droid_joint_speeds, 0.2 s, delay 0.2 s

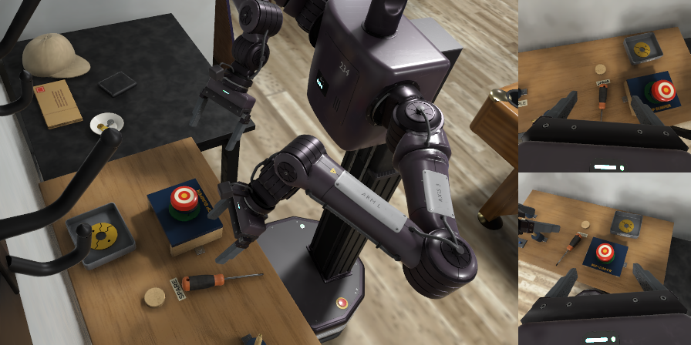R joints 116 36 -95 134 -70 -11 -21, 421 -16 273, 49 30 -82, 51 -86 0, 104. L joints 80 69 -71 129 -79 -22 -43, 483 226 217, 53 -8 -85, -15 -99 0, 100. Torso joints 790. Base. Camera 681 708 1047, -32 -57 -76, -93 36 12

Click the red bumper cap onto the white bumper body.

done
